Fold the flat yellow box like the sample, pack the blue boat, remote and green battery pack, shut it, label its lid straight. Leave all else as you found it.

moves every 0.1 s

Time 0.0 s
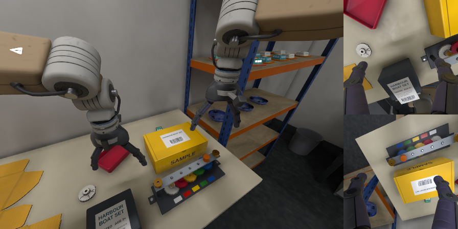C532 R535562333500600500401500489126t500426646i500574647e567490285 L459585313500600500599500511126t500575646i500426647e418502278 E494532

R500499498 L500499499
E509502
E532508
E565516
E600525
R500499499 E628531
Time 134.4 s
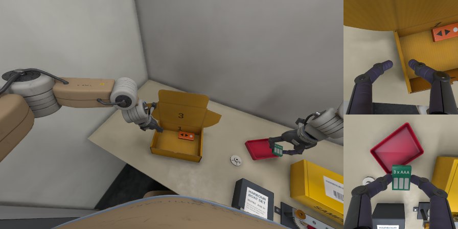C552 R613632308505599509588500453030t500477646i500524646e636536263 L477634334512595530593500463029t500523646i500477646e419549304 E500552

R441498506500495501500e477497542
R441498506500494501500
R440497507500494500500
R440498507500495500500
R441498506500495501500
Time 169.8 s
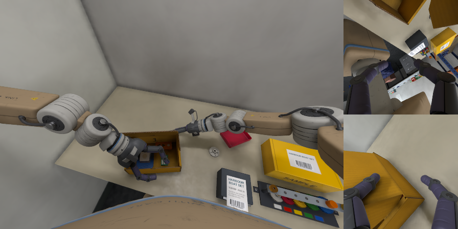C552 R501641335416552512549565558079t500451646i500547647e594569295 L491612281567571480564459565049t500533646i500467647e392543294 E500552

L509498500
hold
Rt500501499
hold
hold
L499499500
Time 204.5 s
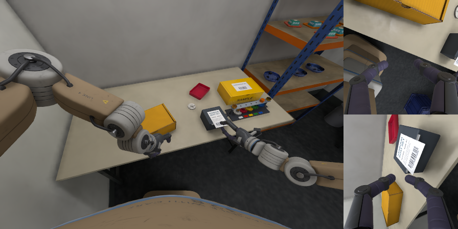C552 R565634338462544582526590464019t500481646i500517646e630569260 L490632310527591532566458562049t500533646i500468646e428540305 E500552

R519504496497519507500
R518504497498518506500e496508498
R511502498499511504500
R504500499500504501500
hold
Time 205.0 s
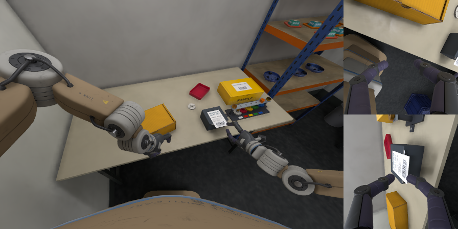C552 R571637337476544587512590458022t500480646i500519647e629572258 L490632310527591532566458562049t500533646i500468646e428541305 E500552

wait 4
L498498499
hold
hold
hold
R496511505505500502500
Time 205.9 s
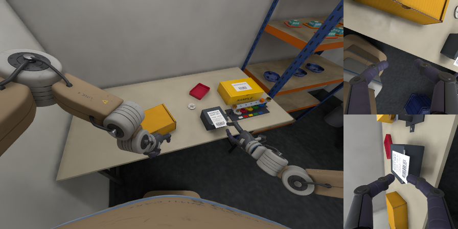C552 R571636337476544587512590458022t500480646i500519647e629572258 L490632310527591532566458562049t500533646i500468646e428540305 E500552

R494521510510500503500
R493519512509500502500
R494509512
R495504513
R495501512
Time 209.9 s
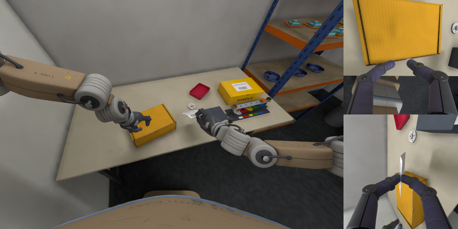C552 R527619343468550580519586453000t500493646i500506646e612577278 L464626334519592535585467542021t500519646i500482646e407531301 E500552

R441500503500495500500 L464491533504509507500
R441500502500496500500 L463490533504509507500
R442500502500496500500 L465490532503509507500i500499500
R441500502500495500500 L467490530503509507500
R442500503500495500500 L479494518502506504500
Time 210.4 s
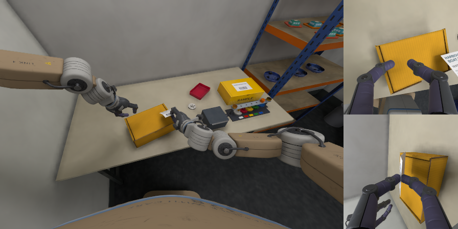C552 R497620345462550578522586455000t500493646i500506646e588582287 L447622350514592537593475526023t500521646i500480647e399527298 E500552

R441500503500495500500 L492496507
R441500503500495500500
R447500502500496501500
R467500501
R487499499
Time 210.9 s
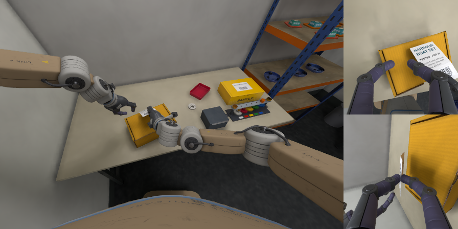C552 R473620347457550575525586456000t500493646i500506646e565584289 L446622351514592537594475525024t500521646i500480647e399527297 E500552

R501499499500499500500
hold
hold
hold
hold
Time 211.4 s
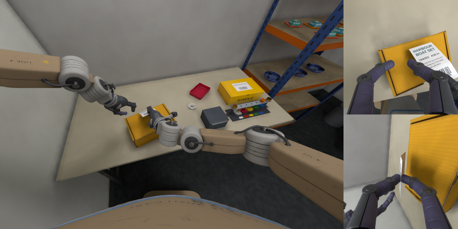C552 R473621346457550575525586456000t500493646i500506646e564584289 L446622351514592537594475525024t500521646i500480647e399527297 E500552

R502499499
L503498498
hold
R502498499
hold
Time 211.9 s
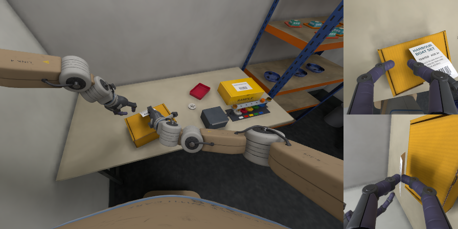C552 R473621347457550575525586456000t500493646i500506646e565584289 L446622351514592537594476525024t500521646i500480647e399527297 E500552

hold
R499507499
R498515499500501500500 L504499501
R499517498 L520503510
R501513497 L538508520
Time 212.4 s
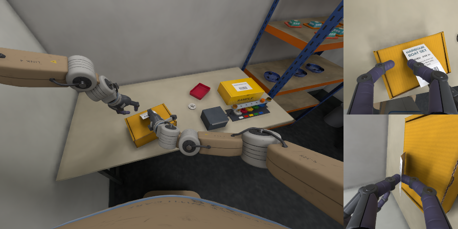C552 R473626347457550575525586456000t500493646i500506646e563585288 L451623354514592537594475525024t500521646i500480647e402528299 E500552

R503513496499500500500 L548512525500501501500
R504512495 L546515525
R503511494498500498500e498506493 L531524516501501500500
R503510494496500497500 L516531507
R502510494494500497500 L504527500
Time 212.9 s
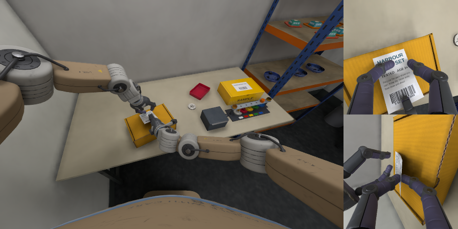C552 R473633344459555573527584452000t500493646i500506646e562587285 L467635363514592536594476524024t500521646i500480647e423539305 E500552

R503510495494500497500 L500517499
R502506496 L500511499
L500508499
L501506498
Li500497502
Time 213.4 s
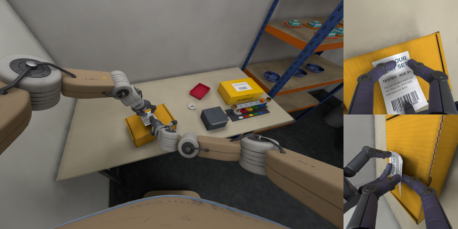C552 R474636344460559570529581449000t500493646i500506646e562588285 L467639363514592537594476524020t500521646i500484644e424543305 E500552

Li500495503
Li500494503
Rt500505498i500494498 Li500493504
Rt500502499i500498499 L501503498i500492504
Rt500499500i500501500 L501504498i500491504
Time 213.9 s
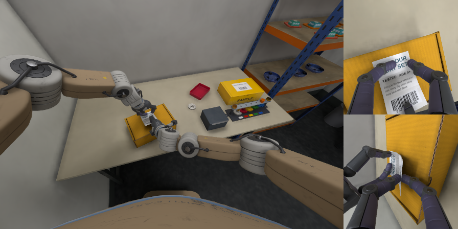C552 R474636344460559570529581449000t500493646i500507646e562588285 L467639364514592537594476524020t500521646i500484645e425543305 E500552

Rt500497500i500503500
Rt500495500i500505500 Li500490505
Rt500493500i500508500 Li500489505
Ri500508500 Li500488505
Ri500507500 Li500487505
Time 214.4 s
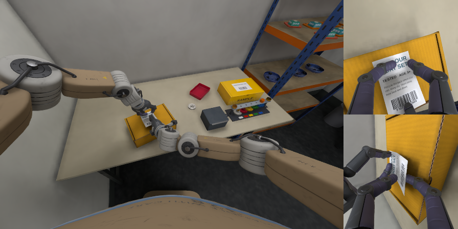C552 R474636344460559570529581449013t500485646i500515647e562588285 L467639364514592537594476524020t500521646i500484645e425543305 E500552

Li500486505
R502499497 Li500485505
R503499495
R504499494i500500499 Li500484505
R504498493i500499499 Li500483506
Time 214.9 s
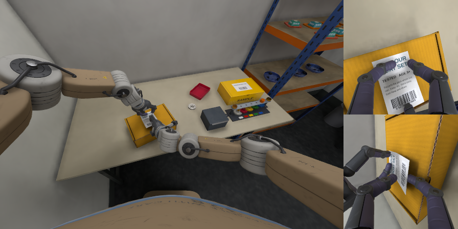C552 R475636343460559570529581449017t500485646i500518647e562588285 L467639363514592537594476524021t500521646i500483645e425543305 E500552

R506498489i500498498
R508498485 Li500482506
R513497478i500498498 Li500480506
R519493474499500499500i500497498 L498504499i500478506
R530483479495500497500 L498499499i500477506
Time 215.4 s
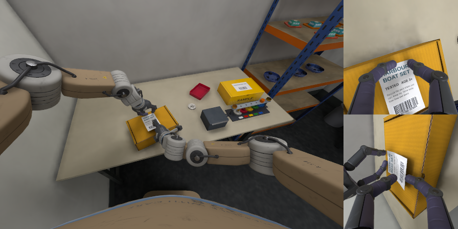C552 R481635335460560570530580448014t500485646i500515646e568589285 L467639363514592537594476524020t500521646i500484646e424543305 E500552

R539474491492500496500i500499500 L499494497500500501500i500476505
R541470500492500496500i500500501 L500496491500499506500
R539470502492500495500 L502500483500499511500
R532478502494501496500 L505503477499500514500i500489501
R519489500 L506505474499500516500i500493501
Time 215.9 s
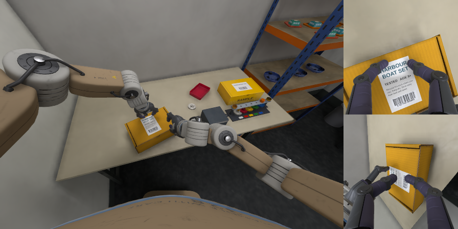C552 R499622334465571562534571438014t500485646i500515647e578598273 L468638357500593537597490524038t500521646i500467650e430541305 E500552

L506507479499499514500i500497500
R501498500 L503511487i500501500e518515497
L500512494i500504499e505516498
Li500508499
L500507495i500510499
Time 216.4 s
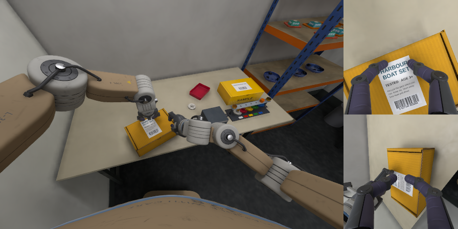C552 R499622335465571562534571438013t500485646i500515647e577599272 L469640355489592537597502525037t500521646i500467648e439544305 E500552

L501501495i500512499
L507498486t500496499i500507498
L515498472t500492497i500511497
L517502469i500510497
L509507480i500508498
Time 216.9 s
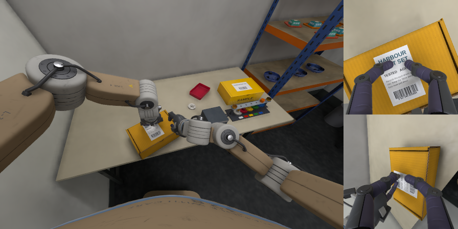C552 R499622335465571562534571438013t500485646i500515647e577599271 L474640345491593537597500525019t500515644i500480645e439543305 E500552

L502509493i500505499
Lt500499500
L497496496t500500501
L491476493t500504502i500500502
L481459491t500508502i500496502
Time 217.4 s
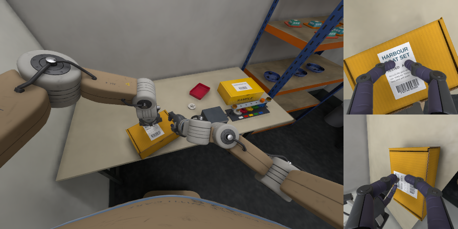C552 R499622335465571562534571438013t500485646i500515647e577599271 L472635343491593537597500525019t500516645i500481645e437541305 E500552

L472455484t500508502i500495502
L466458480
L463459479
L471468484499500501500t500501500e474472494
L484482491e489482496
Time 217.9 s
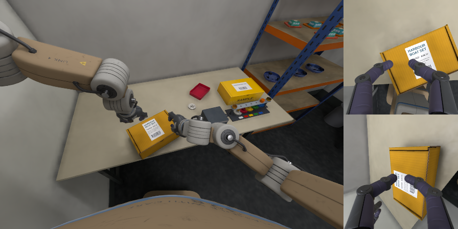C552 R499622335465571562534571438013t500485646i500515647e577599271 L457617335491593537597499525029t500523646i500477647e420525304 E500552

hold
hold
hold
R519496489t500491500i500508500 L515511497500498500500t500497499i500503499
R536494481 L530523494500497500500t500494498i500508498
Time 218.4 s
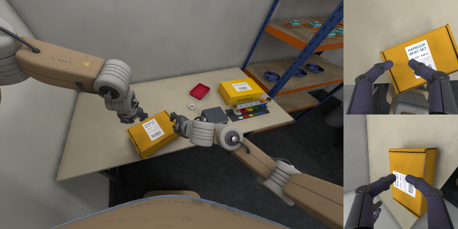C552 R504622332465571562534571438021t500480646i500518647e579600269 L461620334490593536596500527026t500522646i500479646e422525304 E500552

R545493478e491526447 L538528492500496500500t500498500i500502500
R542492481501499500500t500498500e458526436 L536525493501496500500t500496499i500505499
R533497485500500499500e446517443 L533525494501496500500t500500501i500500501
R518500490e464505468 L534528494500496500500t500501501i500498501
L528526495500497499500
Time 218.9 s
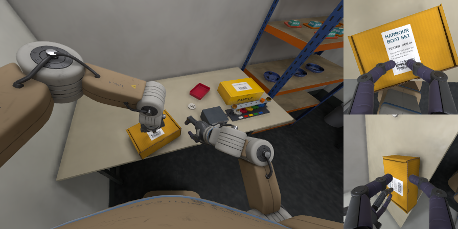C552 R519620326465570562535571439030t500476646i500523647e565609244 L478634332487593535594501533021t500519646i500481646e442537305 E500552

L517519497
L506511498t500501500
L500508498
L499508498
R500499499 L499507499
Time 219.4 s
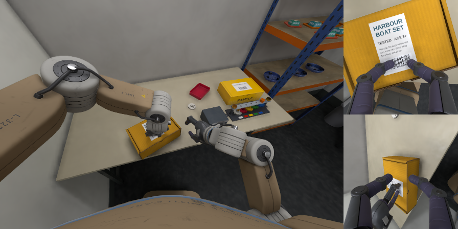C552 R519620326465571562535571438030t500476646i500523647e564609243 L481640331488593535594500534024t500521646i500480646e447543303 E500552

L500505499
L500506499
L499507499500500500500
hold
L497506501t500498500i500503500
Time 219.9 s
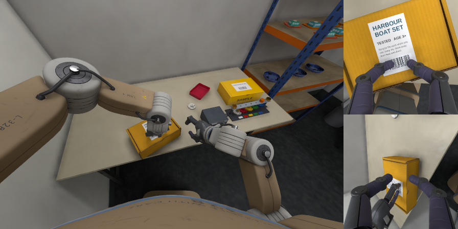C552 R519620326465571562535571438030t500476646i500523647e564609244 L481640332487593536594500534024t500520645i500479646e448544304 E500552

L494506505t500495499i500507499
L492506509t500494499i500509498
L490506511t500496499i500507499
L490505511t500498500i500505499
L489505511
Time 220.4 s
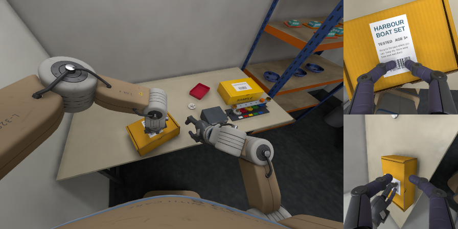C552 R519620326465571562535571438030t500476646i500523647e564609244 L478641336488593535594499534013t500515644i500485644e445544304 E500552

L489504511
L488504511i500501501
L488504511t500503502i500499502
L488504511t500505502i500497502
L490504509t500506503i500495503
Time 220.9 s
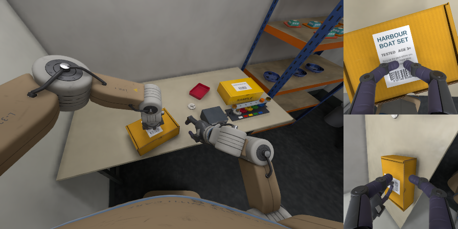C552 R519620326465571562535571438030t500476646i500523647e564609244 L474641342488593536594499534007t500513643i500489643e442543305 E500552

L493504505i500494503
Lt500506503i500493503
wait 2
Li500492503
Lt500507503
R497499499
hold
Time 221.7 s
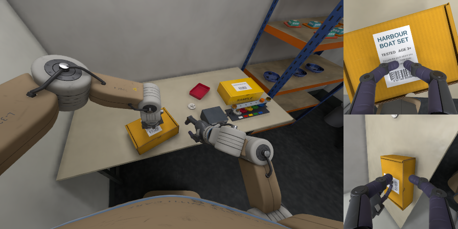C552 R519620326465571562535571439030t500476646i500523647e565609245 L474641343488593535594499533007t500513643i500489643e442543305 E500552

hold
hold
L494504505
L491504510
L490504512
L489504512
